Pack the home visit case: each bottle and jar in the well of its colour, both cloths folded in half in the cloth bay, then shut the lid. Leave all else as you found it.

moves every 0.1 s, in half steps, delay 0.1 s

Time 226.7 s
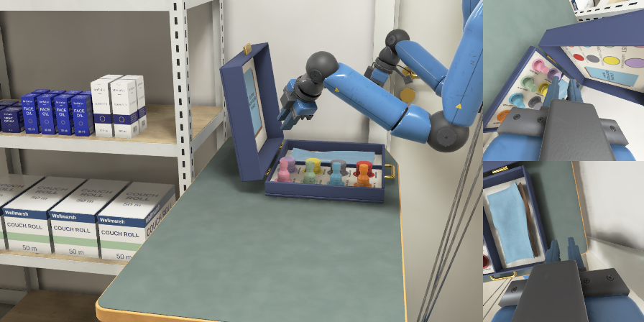C519 R600627742461591510526500597020e667604677 L528612642465574557475434571020e617602586

R508498529 B500515500
R506498527 B500514500
R506500527 B500513500
R505500525 B500513499
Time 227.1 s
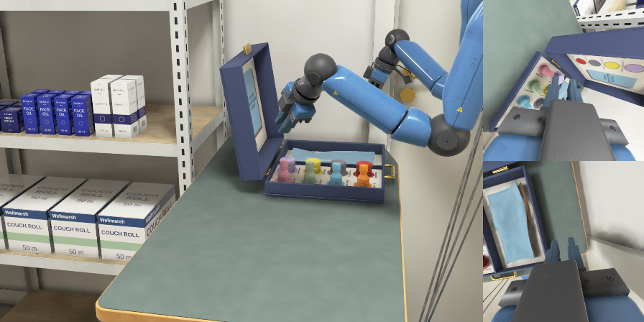C519 R600627742461591510526500597020e662604674 L526612635465574557475434571020e616602579

R505500523 B500512499
R505500522 B500511500
R504500520 B500510501
R504500518 B500509500
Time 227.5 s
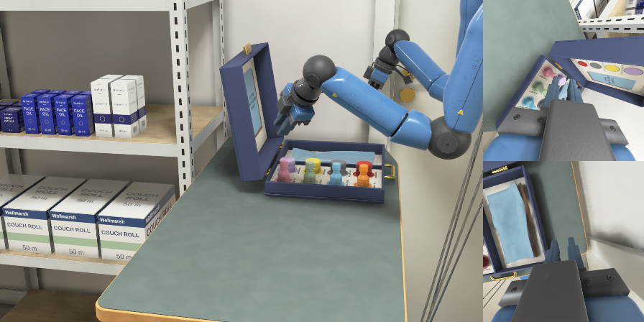C519 R600627742461591510526500597020e659605672 L525612630466574557475434571020e614602574

R503500514 B500507500
R503500512 B500506500
R503500512 B500505500
R502500508 B500504500
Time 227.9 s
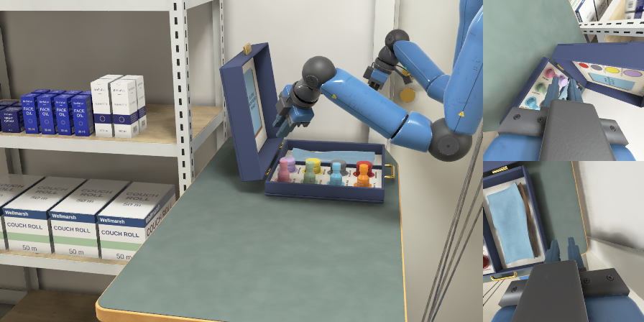C519 R600627742461591510526500597020e657605671 L524612627466574557475434571020e614602571

R501498504
hold
hold
hold
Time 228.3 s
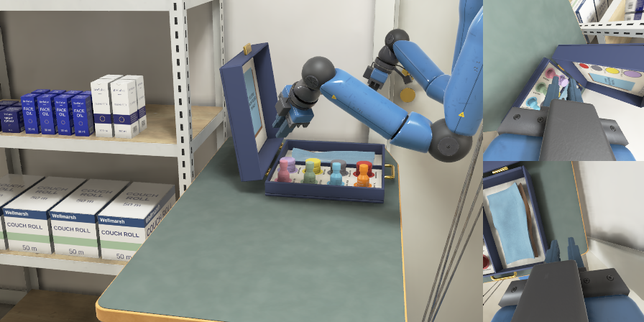C519 R600627742461591510526500597020e656604671 L524612626466574557475434571020e613602570

L500498500502500498540
L498498498501500496540
L494498499503498493540
L492496502506498490540
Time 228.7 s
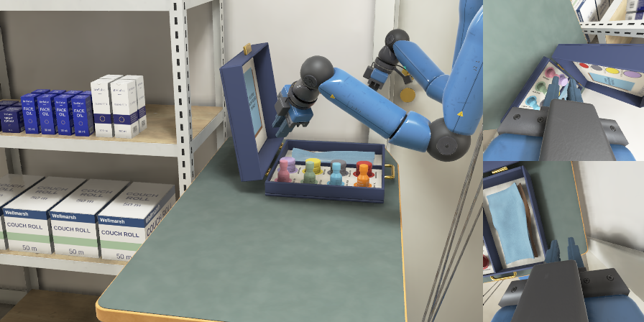C519 R600627743461591510526500597020e657604671 L524612626467575558473434570024e612602570

L492494502507498486540
L490494500509498484540
L488492501512496481535
L486492501512496479500
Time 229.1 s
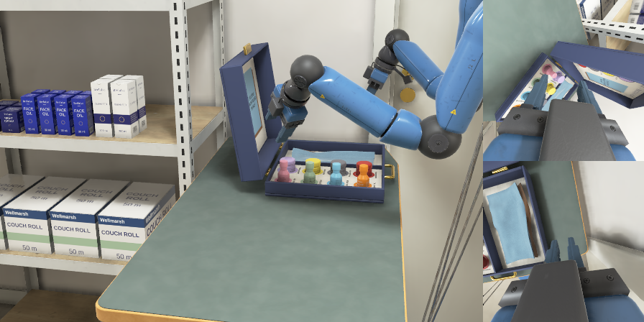C519 R600627743461591510526500597020e657604671 L522611627474574562465433565060e608600571

L484490501513498477500
L484490501513498475500
L484490501513496475500
L484488501515494472500
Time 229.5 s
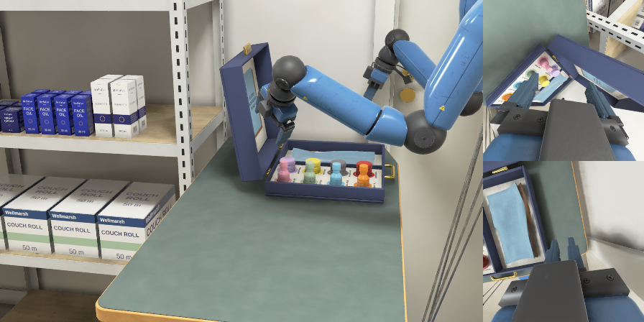C519 R600627743461591510526500597020e657604671 L518609627486571569451435558094e599598571

L482488502515496472500
L482488502515496474500
L482488502515496474500
L482486502515496472500
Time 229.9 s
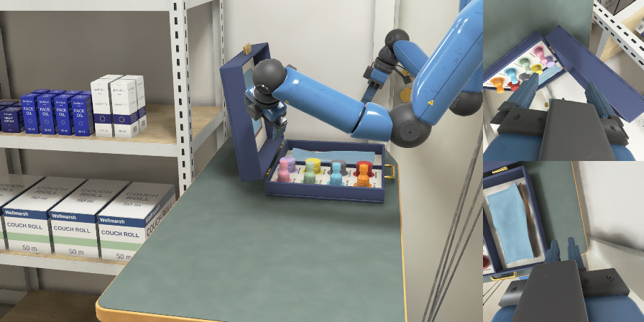C519 R600627743461591510526500597020e657604671 L514606628499565576435441549094e591594571

L482484504515496472500
L483482506515496474500
L481482506515496474500
L481482506515496472500
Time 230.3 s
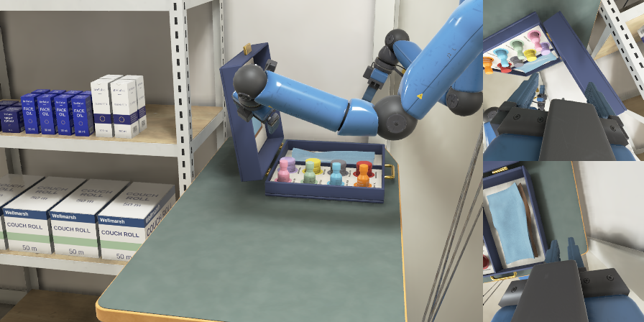C519 R600627743461591510526500597020e657604671 L510603629509555583423451541094e583589570

L483480508515496472500
L481478508513496475500
L481476508513494475500
L482476510515494472500
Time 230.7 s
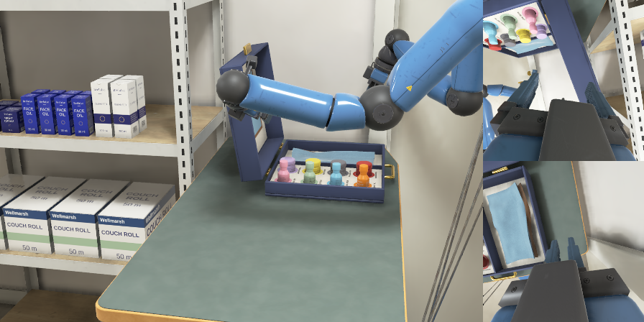C519 R600627743461591510526500597020e657604671 L506598631517543589413465534094e575583570

L482476512515496472500
L480474512515496472500
L480474510515496474500
L480474510515496474500
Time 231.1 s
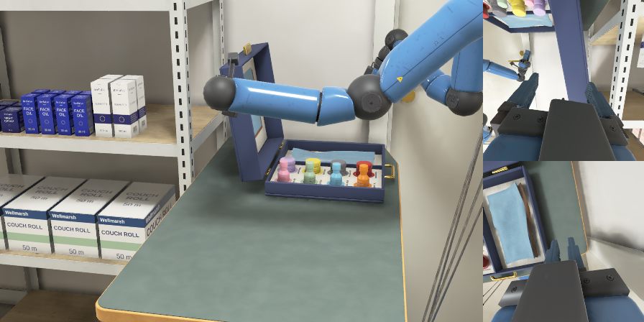C519 R600627743461591510526500597020e657604671 L501593633522529593406482528094e569577570

L480474510513496475500
L482474510513496475500
L484476510511496475500
L484480510511496477500
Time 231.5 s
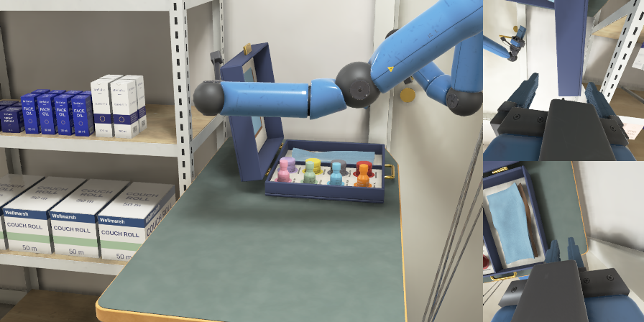C519 R600627743461591510526500597020e657604671 L497587635523514596403499524094e563571571

L484482510510496481500
L485484507509496484500
L489484504507498486500
L493488504506498489500
